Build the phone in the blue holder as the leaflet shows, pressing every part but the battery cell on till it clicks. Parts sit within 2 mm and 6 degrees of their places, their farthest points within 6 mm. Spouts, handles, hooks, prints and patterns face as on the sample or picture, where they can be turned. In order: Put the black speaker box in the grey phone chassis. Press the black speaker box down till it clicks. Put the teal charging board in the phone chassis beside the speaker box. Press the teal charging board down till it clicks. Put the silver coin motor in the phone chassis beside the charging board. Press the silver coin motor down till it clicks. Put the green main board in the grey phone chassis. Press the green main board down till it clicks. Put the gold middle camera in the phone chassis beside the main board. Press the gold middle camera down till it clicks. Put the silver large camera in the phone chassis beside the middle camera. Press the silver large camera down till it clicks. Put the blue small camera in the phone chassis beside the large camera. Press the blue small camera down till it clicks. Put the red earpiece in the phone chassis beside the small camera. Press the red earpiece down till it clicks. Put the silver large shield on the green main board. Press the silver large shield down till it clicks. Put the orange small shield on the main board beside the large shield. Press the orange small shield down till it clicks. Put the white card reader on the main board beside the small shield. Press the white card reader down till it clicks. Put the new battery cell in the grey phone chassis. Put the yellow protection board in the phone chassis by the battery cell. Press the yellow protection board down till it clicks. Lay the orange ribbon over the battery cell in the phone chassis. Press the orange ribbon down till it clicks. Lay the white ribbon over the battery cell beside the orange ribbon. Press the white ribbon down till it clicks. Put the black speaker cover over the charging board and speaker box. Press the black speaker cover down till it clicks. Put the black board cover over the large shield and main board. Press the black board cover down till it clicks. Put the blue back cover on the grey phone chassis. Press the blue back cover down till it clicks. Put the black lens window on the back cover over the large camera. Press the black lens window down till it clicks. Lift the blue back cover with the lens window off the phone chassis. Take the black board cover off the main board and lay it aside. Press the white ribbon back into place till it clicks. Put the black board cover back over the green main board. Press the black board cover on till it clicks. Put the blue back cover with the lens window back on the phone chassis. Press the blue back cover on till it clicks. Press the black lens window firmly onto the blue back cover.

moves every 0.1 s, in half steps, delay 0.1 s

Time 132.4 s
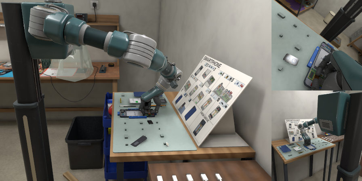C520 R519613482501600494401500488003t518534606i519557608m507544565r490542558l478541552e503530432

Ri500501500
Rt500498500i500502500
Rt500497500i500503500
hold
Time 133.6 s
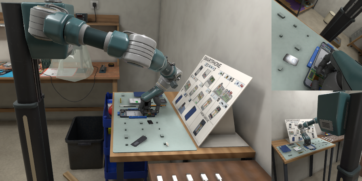C520 R518613482501600494401500488008t518530606i519561608m507544565r490542558l478541552e503530432

R508468503497500495500t497482503i497517501m500500506r500499506l501497503
R516482503496500491500t497485508i497516507m500500506l501498503
R528492505493500484500t498493506r500499505l500500502
R531498506491500482500t500498504r500500502l500500502e506484521
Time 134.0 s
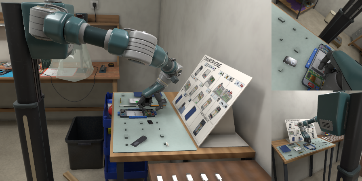C520 R521608483503600492401503488034t515512610i516578610m507544571r490541563l479538556e504527432

R527500507491500482500t499500500m500500501r500500502
R521498506494500487500t501500500l500500502
R509500504497500493500
hold
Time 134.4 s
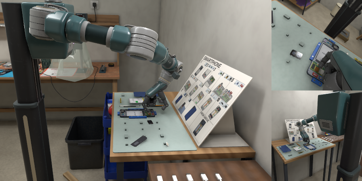C520 R527608483514598487402513488038t515510614i515583615m507543574r490541565l479538558e505524435

R498500500
Rt499500500
hold
R498502502
R498506502500502498500
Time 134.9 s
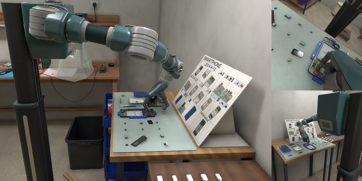C520 R528608483515598487402514488038t515510614i515583615m507543574r490541566l478539559e505524435

R498512502
R498518502
R498522502500500498500
R498526502501500494500i500501501
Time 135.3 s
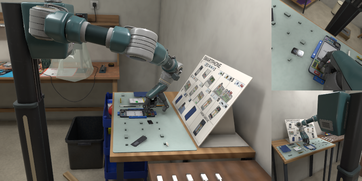C520 R527610483516598487402514489038t515510614i515582613m507543574r490541566l478539559e505525436

R500526500501500492500
Ri499504504
hold
Ri498506506
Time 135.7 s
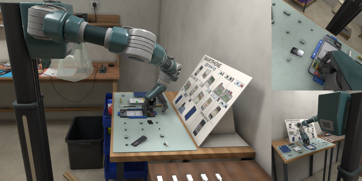C520 R527611483517598487402516489037t515510614i516580611m507543574r490541566l478539559e504526435

Ri498507506
R504518501t501503496i499500498
R504498501t501509493i500493497
R504476499499502494500t502513493i501489496
